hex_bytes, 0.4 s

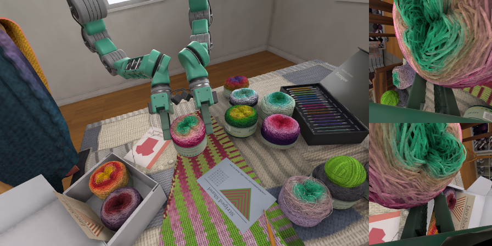R -109 380 357, 4 71 -70, 4 -70 -71, 13. L 19 386 369, 9 76 -65, -9 65 75, 13. Camera 551, -10 66 75, 99 15 0

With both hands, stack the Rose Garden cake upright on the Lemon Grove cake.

7FA7FF7BB800800800E077FD80D7BC800800800E00
